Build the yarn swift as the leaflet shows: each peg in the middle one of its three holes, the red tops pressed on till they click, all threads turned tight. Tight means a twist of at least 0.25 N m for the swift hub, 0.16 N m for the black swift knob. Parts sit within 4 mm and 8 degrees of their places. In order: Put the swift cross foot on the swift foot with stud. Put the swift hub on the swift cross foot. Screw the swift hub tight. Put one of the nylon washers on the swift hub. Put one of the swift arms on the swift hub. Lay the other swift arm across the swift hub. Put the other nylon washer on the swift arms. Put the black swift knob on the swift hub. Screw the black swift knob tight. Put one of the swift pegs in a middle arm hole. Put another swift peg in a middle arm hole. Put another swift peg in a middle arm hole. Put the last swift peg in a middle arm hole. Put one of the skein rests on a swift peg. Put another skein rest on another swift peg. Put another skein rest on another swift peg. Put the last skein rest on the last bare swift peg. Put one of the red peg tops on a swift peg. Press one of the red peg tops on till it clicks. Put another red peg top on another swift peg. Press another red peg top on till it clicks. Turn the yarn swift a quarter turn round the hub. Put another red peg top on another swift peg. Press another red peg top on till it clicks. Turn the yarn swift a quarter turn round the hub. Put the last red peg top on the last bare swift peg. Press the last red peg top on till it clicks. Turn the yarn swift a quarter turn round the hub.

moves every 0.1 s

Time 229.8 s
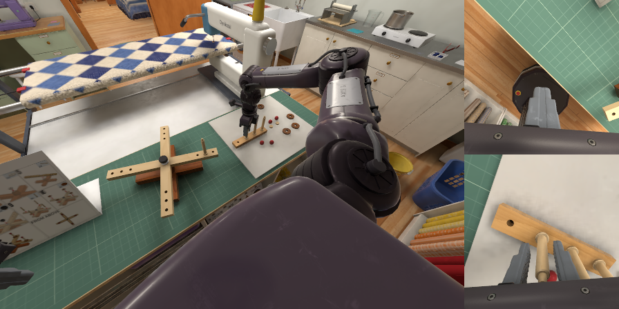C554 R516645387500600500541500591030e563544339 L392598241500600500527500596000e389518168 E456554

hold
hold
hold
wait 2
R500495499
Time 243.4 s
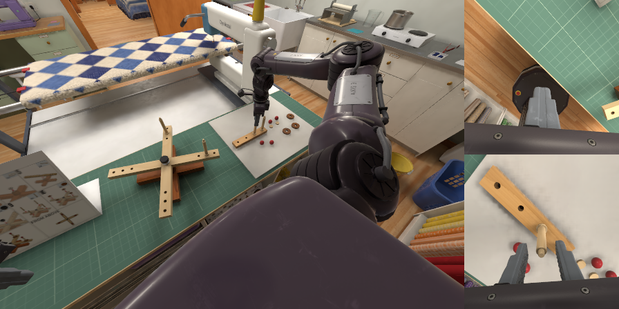C554 R527635395500600500509500600036e566540337 L392598241500600500527500596000e388518168 E456554

R500528498501499500500e493512504
R500522498e494509503
R500513499
R500506499
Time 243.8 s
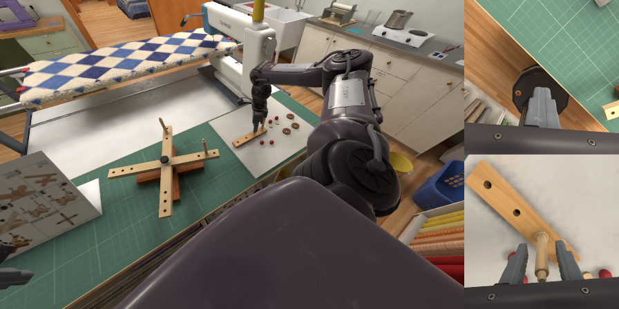C554 R527644395500600500508500600036e565544338 L392598241500600500527500596000e388518167 E456554

R500502499
hold
hold
R500498498500500500464
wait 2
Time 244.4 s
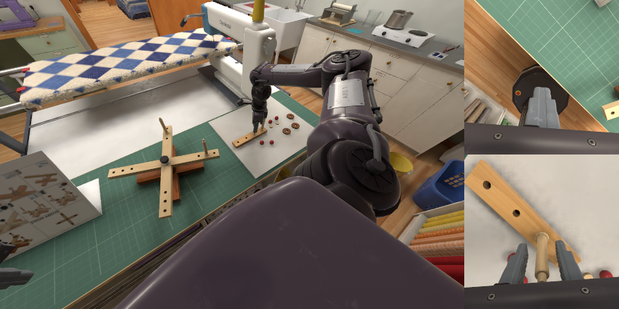C554 R527645395500600500508500600036e565544338 L392598241500600500527500596000e388518168 E456554

hold
hold
hold
hold
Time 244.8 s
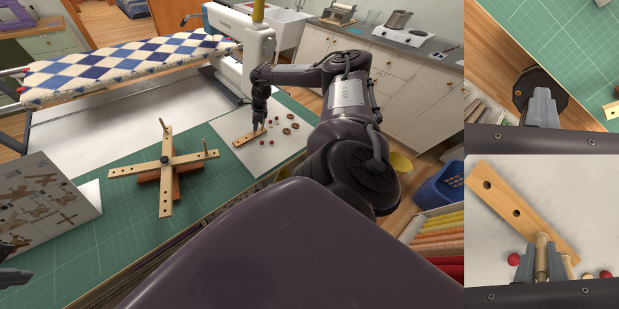C554 R527645395500600500508500600013e565544338 L392598241500600500527500596000e388518168 E456554

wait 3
R500495499
R500491499
R500485498
R499480497
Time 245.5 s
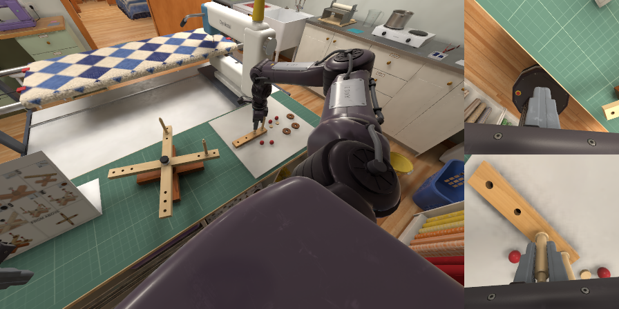C554 R527641395500600500508500600013e566544337 L392598241500600500527500596000e388518167 E456554

R494478492
R488478485
R480479476
R472481468
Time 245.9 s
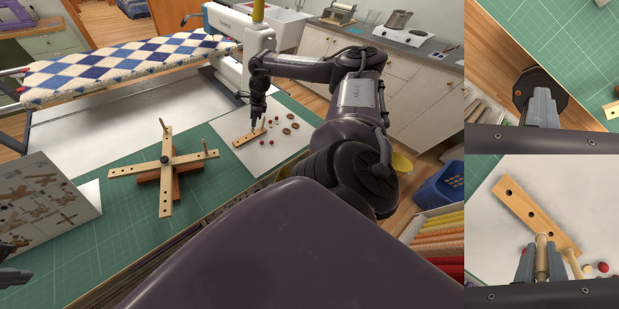C554 R522632389500600500508500600013e569542336 L392598241500600500527500596000e388518167 E456554

R465482463
R463484459e493494503
R462484458e491491504
R462484458e486491506
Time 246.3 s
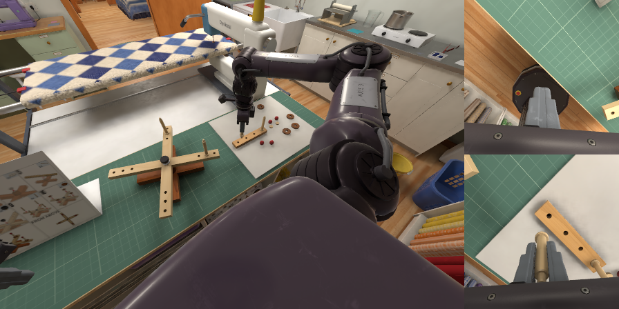C554 R506625373500600501508499600013e568540336 L392598241500600500527500596000e388518168 E456554

R462484458499501500500e483489507
R462484458e476485508
R462485458e472478507
R462487458e469479507
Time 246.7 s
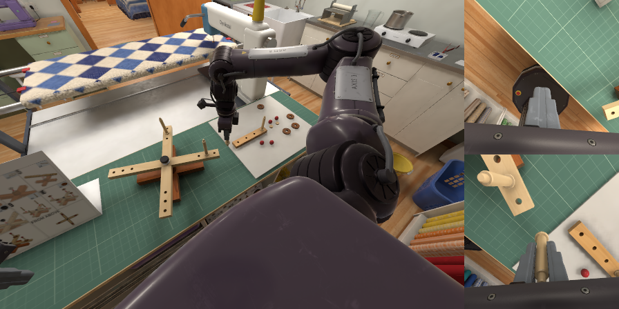C554 R487618352500600501509499600013e556531340 L392598241500600500527500596000e389518168 E456554

R462490458e465482506
R462495457e460480504
R462498458e456482502
R461499458e454489501
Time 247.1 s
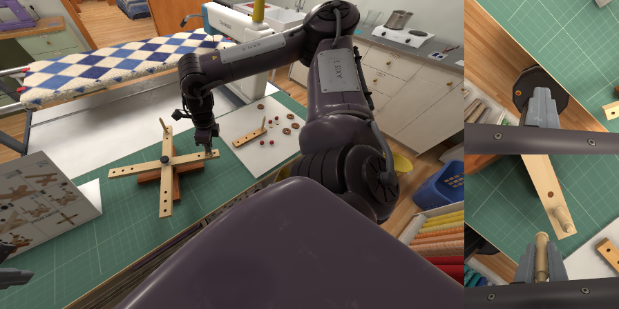C554 R470616334501600500509499600013e537524341 L392598241500600500527500596000e389518168 E456554

R462501457e452493499
R462502457
R462502458
R461501458
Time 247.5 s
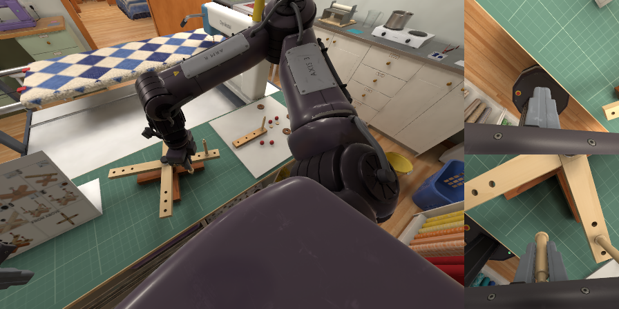C554 R453617315501600500509500600013e516523338 L392598241500600500527500596000e389518168 E456554

R462501458e451500486
R464501460e453500482
R469500465e461502483
R477500473e469502484
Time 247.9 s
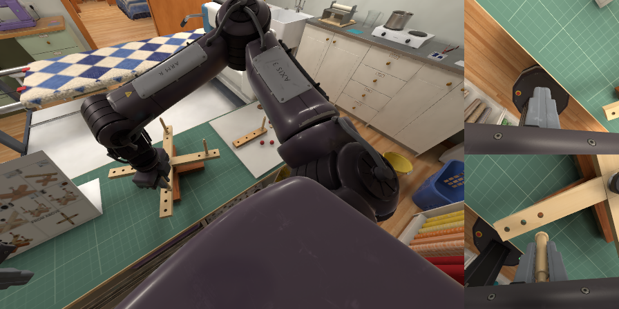C554 R439618300501600500509500600013e501523332 L392598241500600500527500596000e389518168 E456554

R485500483500501501500e481502490
R493500491
hold
hold
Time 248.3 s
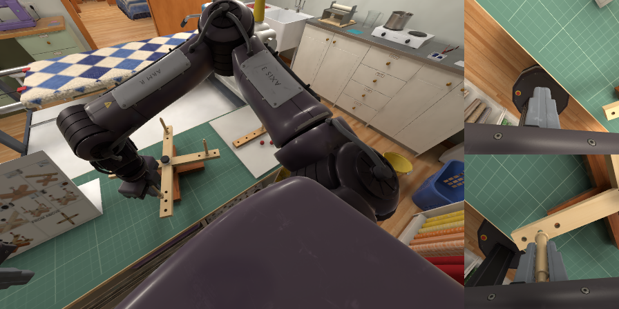C554 R435618295500600500510500599013e496524329 L392598241500600500527500596000e389518168 E456554

hold
hold
hold
hold
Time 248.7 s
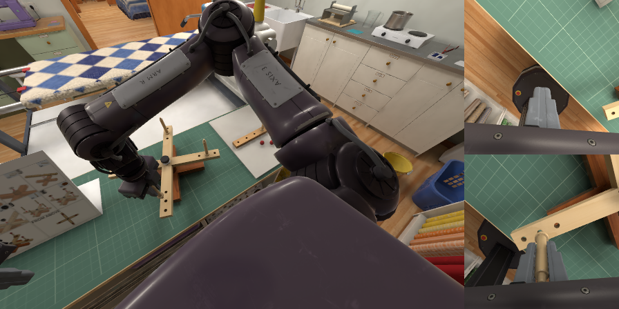C554 R435618295500600500510500600013e496524329 L392598241500600500527500596000e389518168 E456554

hold
R502499501
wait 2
R502500500
hold
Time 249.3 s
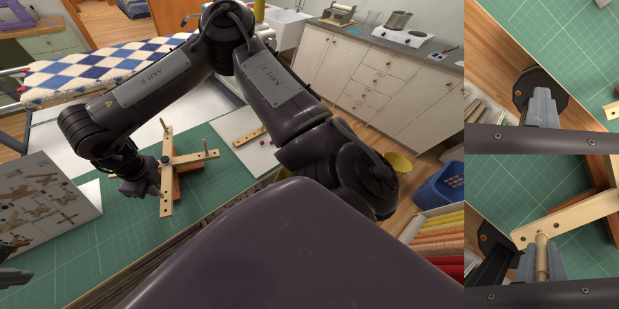C554 R435618296500600500510500600013e496524329 L392598241500600500527500596000e389518168 E456554

R502501499
R503504498
R504508497
R504509497
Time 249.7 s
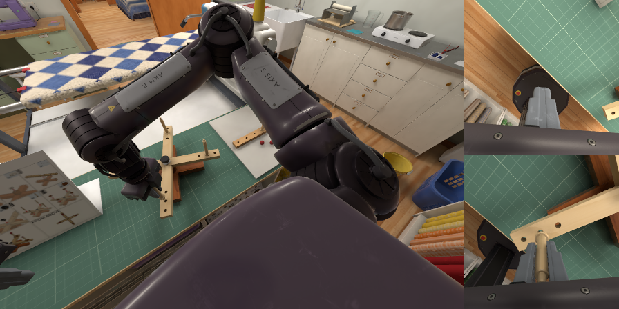C554 R436621295500600500510500600013e496525330 L392598241500600500527500596000e389518168 E456554

R504508497
R503505498
R502503500
hold
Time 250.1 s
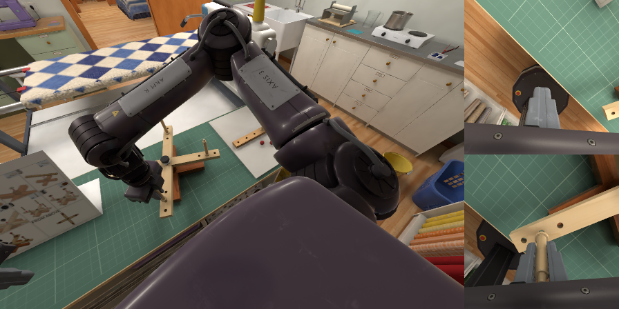C554 R436623294500600500510500600013e495526330 L392598241500600500527500596000e389518168 E456554

hold
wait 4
R502501499
R502504499
R502506500
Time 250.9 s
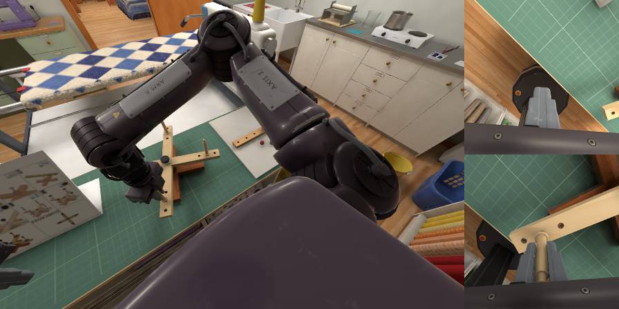C554 R436624294500600500510500600013e495527330 L392598241500600500527500596000e389518168 E456554

R501507500
R501508500
R501507500
R502505500
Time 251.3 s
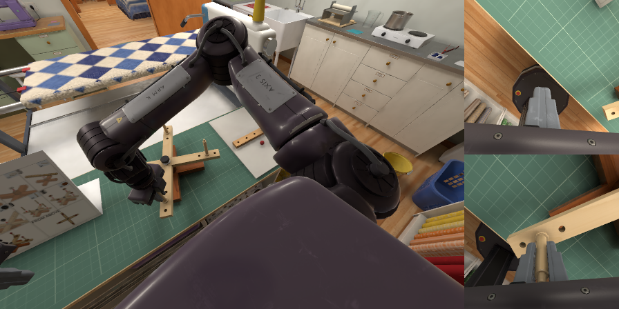C554 R436628294500600500510500600013e494529330 L392598241500600500527500596000e389518168 E456554

hold
hold
hold
R504499500
R508499501
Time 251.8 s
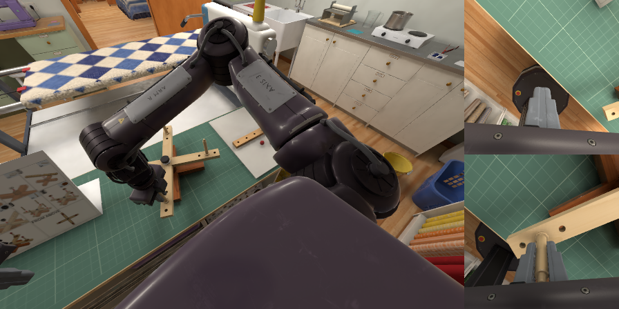C554 R437628294500600500510500600013e495529330 L392598241500600500527500596000e389518168 E456554

R514500503
R520500505
R526499509e520495510
R529499512
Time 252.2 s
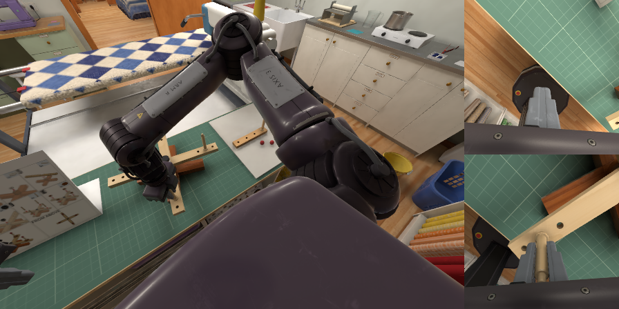C554 R446628297500600500510500600013e501528334 L392598241500600500527500596000e389518168 E456554

R531499516
R534500520
R533500524
R531500527
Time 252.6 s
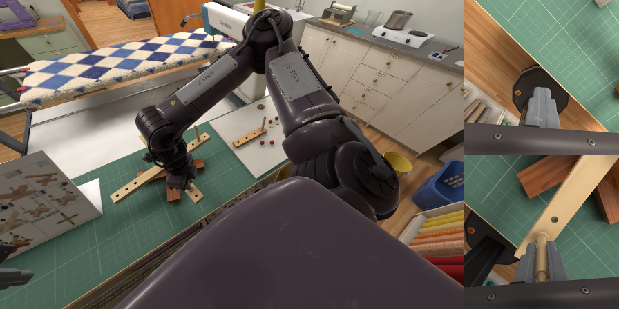C554 R459628307499600501510500600013e516528340 L392598241500600500527500596000e389518168 E456554

R529499530e536499507
R526499533e533499504
R523500535e531500503
R519500537
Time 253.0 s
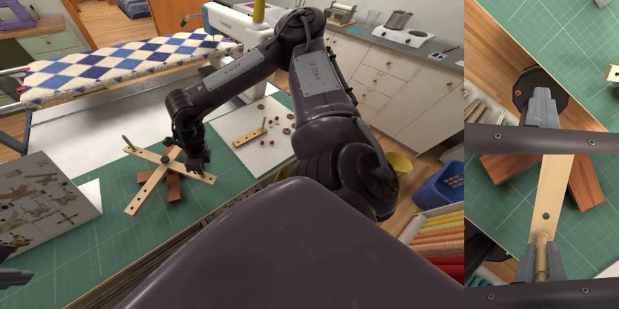C554 R468628322498600500510500600013e532528342 L392598241500600500527500596000e389518168 E456554

R514500538
R510500538
R507500536
R504499533
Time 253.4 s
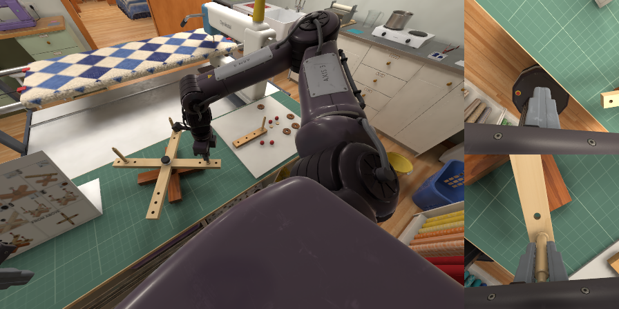C554 R471628338499600500510500600013e540529342 L392598241500600500527500596000e389518168 E456554

R501499527
R500500522e492498500
R500500516e491497500
R501499510e492498500
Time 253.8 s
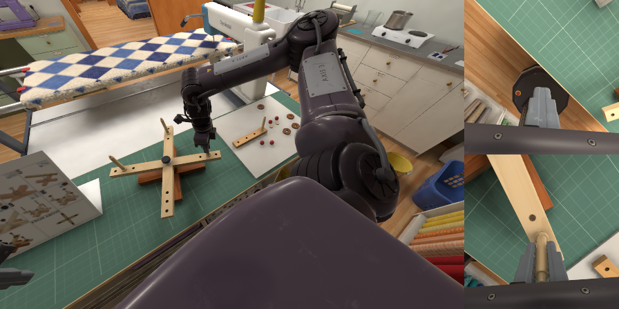C554 R470628346499600500510501600013e540529342 L392598241500600500527500596000e389518168 E456554

hold
hold
hold
R502500501500500499523
hold
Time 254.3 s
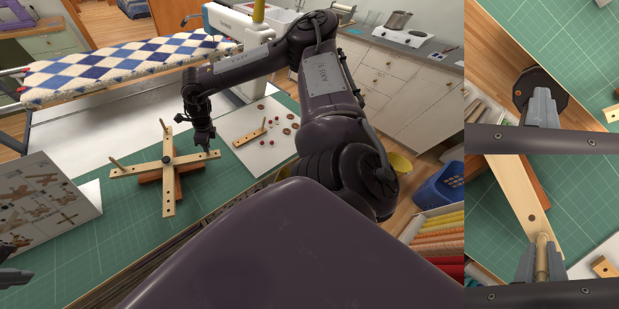C554 R470628347499600499510501600013e539529342 L392598241500600500527500596000e389518168 E456554

hold
hold
hold
hold
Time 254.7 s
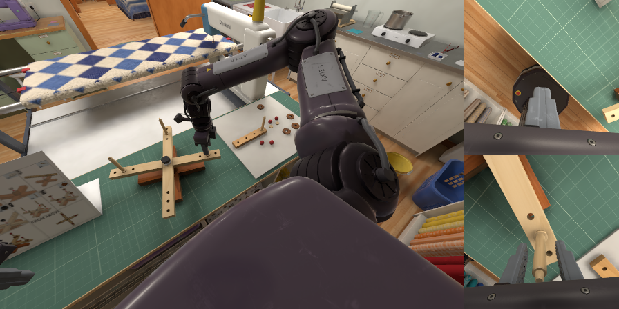C554 R470628347499600500510500600036e539529342 L392598241500600500527500596000e389518168 E456554

hold
hold
R501499499
R501498499
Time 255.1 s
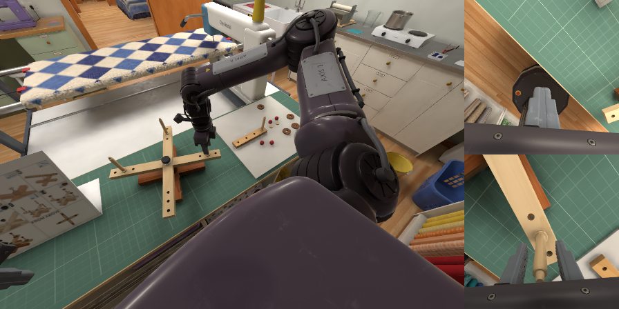C554 R470628347500600500510500600036e539529342 L392598241500600500527500596000e389518168 E456554

R501492499
R501485499
R501475500
R503466501
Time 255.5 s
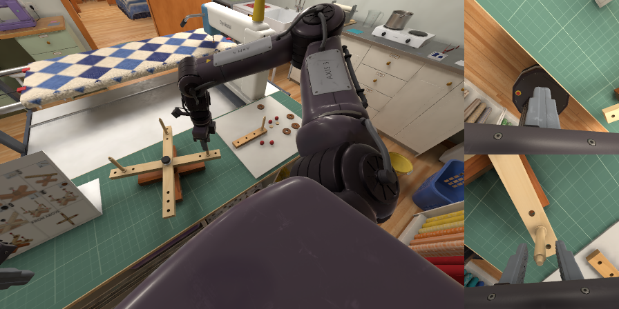C554 R470620348500600500510500600036e540527342 L392598241500600500527500596000e389518168 E456554

R509465505
R517470512e514488494
R527482521
R537494528
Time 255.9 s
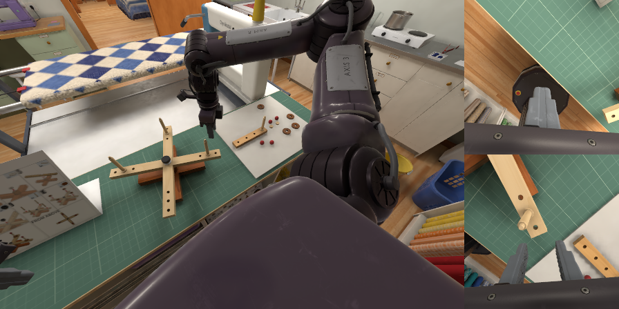C554 R479609355499600500510500600036e548523340 L392598241500600500527500596000e389518168 E456554

R544503533
R546507535
R547509536
R547509535e519509495
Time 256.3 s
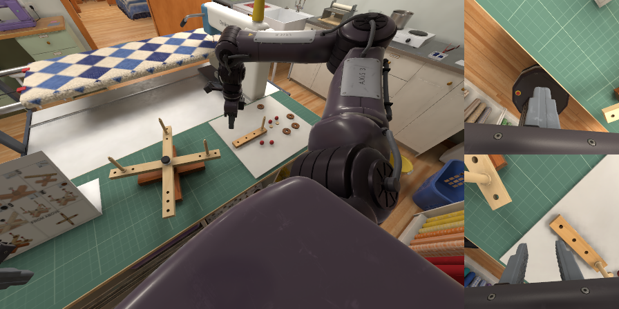C554 R499613370499600499510501600036e562529337 L392598241500600500527500596000e388518167 E456554

R546509534
R545508535
R546509535
R546509535
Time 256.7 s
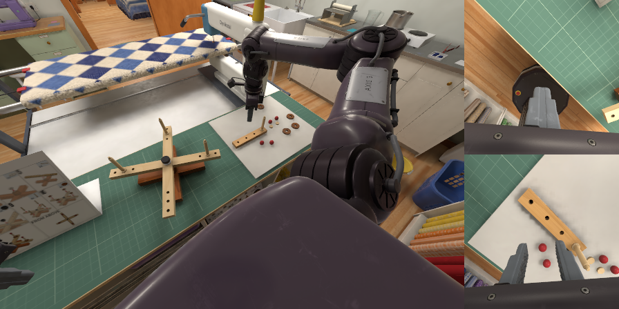C554 R519617386499600499510501600036e569534335 L392598241500600500527500596000e388518168 E456554

R545509534501500499500
R543508533
R536506528
R529504522
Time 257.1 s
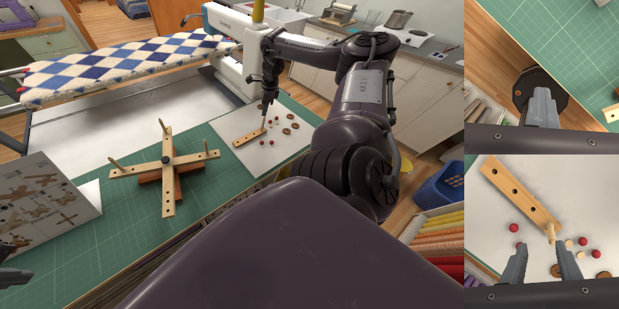C554 R536621400500600499510501600036e569536335 L392598241500600500527500596000e388518167 E456554

R519502514
R510500507e495504503
R504499502
hold
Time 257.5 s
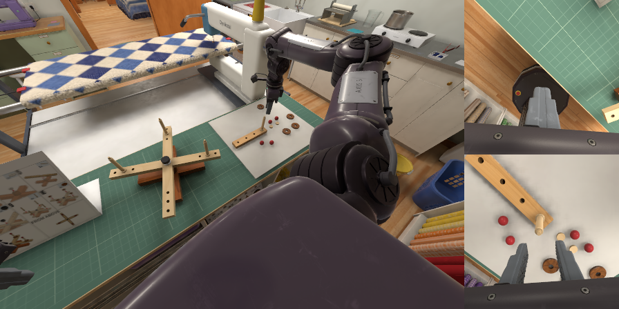C554 R541622404500600500510500600036e567537336 L392598241500600500527500596000e388518167 E456554

hold
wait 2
R499499498
R498498497
R498498496
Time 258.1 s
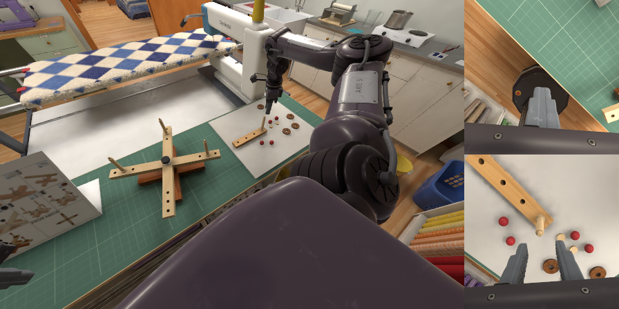C554 R540621403500600500510500600036e567537336 L392598241500600500527500596000e388518167 E456554

hold
hold
R500500499
R499505498
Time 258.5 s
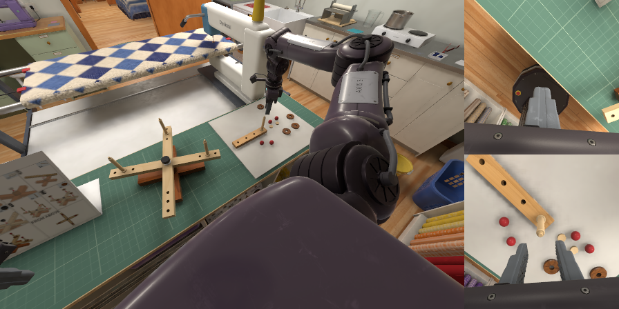C554 R540622403500600500510500600036e567537336 L392598241500600500527500596000e388518168 E456554

R498511498
R497519498
R496526497500499500500
R497530497
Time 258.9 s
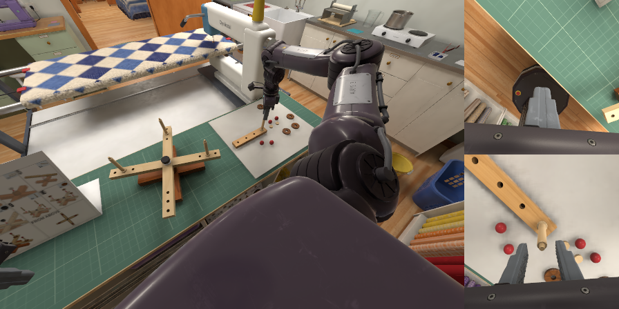C554 R539632403500600500509500600036e566539337 L392598241500600500527500596000e388518168 E456554

R499530498e495514504
R500527499e494516504
R501523498
R500514498
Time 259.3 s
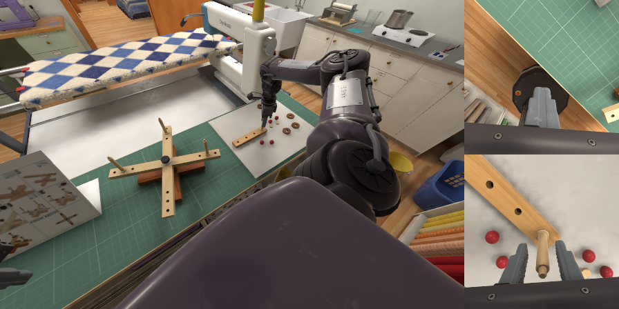C554 R539643402500600499509501600036e564544338 L392597241500600500527500596000e388518167 E456554

R499506499
hold
hold
R501499498501500500464
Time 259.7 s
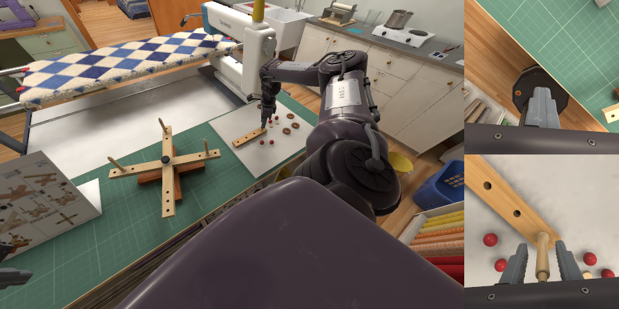C554 R538644403500600500509500600036e563545339 L392598241500600500527500596000e389518167 E456554

R501499498
hold
hold
hold
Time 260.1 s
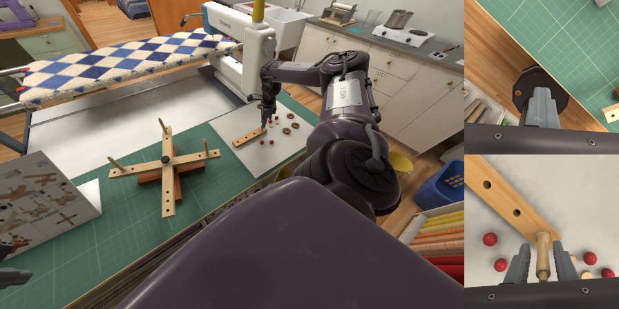C554 R538644402500600500509500600022e564545338 L392598241500600500527500596000e388518167 E456554

hold
hold
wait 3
R500495498
R500491498
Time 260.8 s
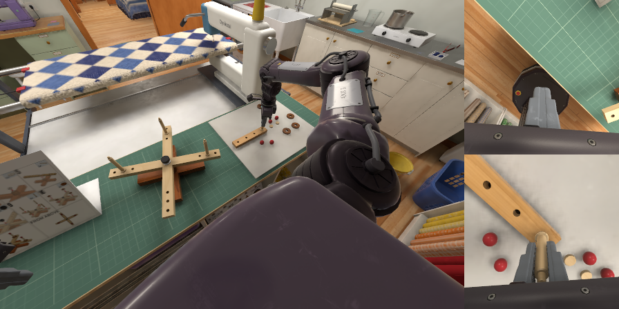C554 R538644402500600501509499600013e564545338 L392598241500600500527500596000e388518167 E456554

R500485498
R499480497
R494478492
R488478486
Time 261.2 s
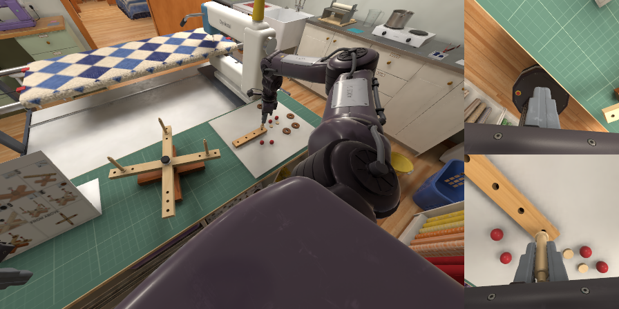C554 R537636401500600500509500600013e567543337 L392598241500600500527500596000e388518167 E456554

R479480477
R471483469
R465485463
R462486459
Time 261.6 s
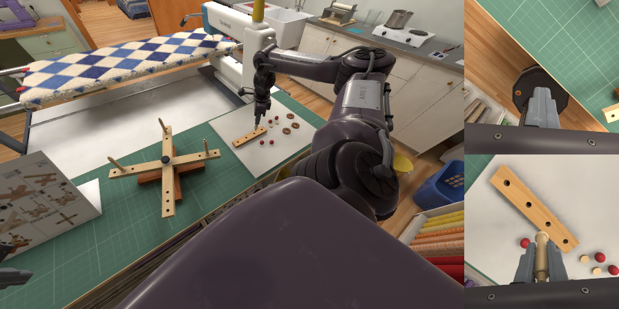C554 R525629389500600501509499600013e572542334 L392598241500600500527500596000e388518168 E456554

R462486458
R461487458
R461487458
R461487458e486488507
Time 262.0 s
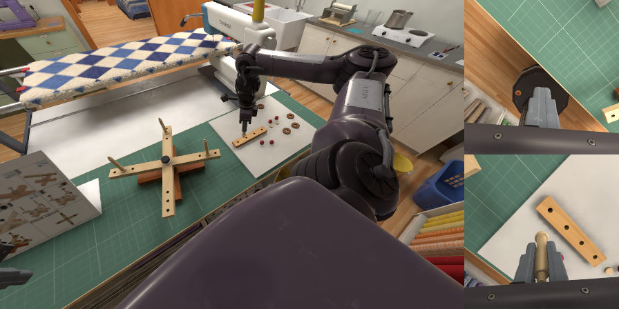C554 R508623371500600501509499600013e571541335 L392598241500600500527500596000e388518168 E456554

R461487458e479483509
R461487458e475479509
R461488458e471481509
R461488458e468478508
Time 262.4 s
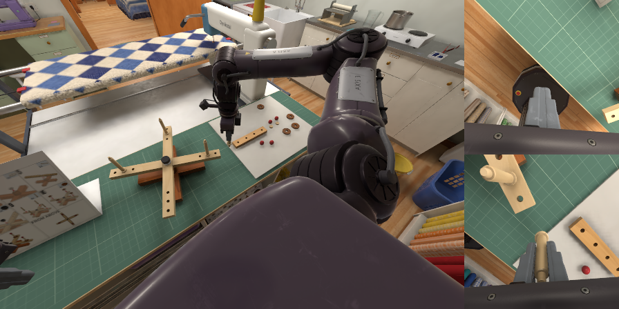C554 R491618353500600501509499600013e561534338 L392598241500600500527500596000e389518168 E456554

R461491458e464479507
R462494459e460484506
R461498458e457490506
R460500457e453489503
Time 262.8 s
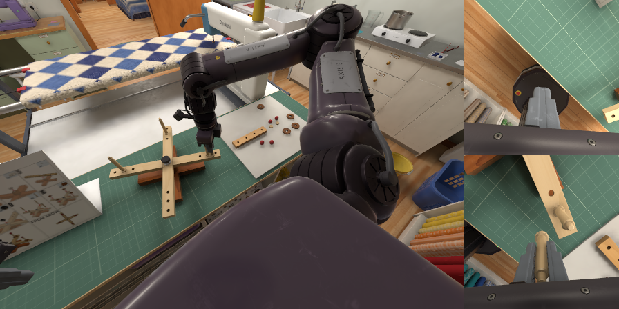C554 R474616335501600501509499600013e544527341 L392598241500600500527500596000e389518168 E456554

R461501458e451484498
R461501458e448487494
R461501458e448493492
R461501458e449499490
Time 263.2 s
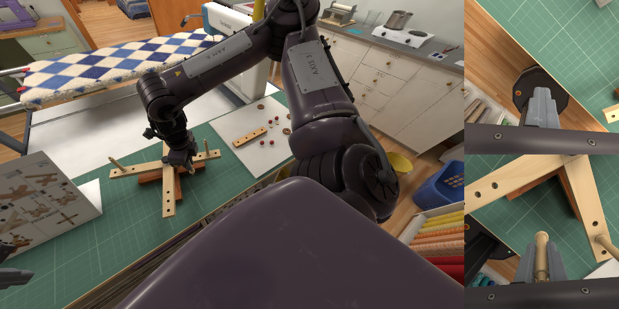C554 R457617317501600501509499600013e522521339 L392598241500600500527500596000e389518168 E456554

R462501459e451501487
R464501461e453501483
R469501467
R476500473
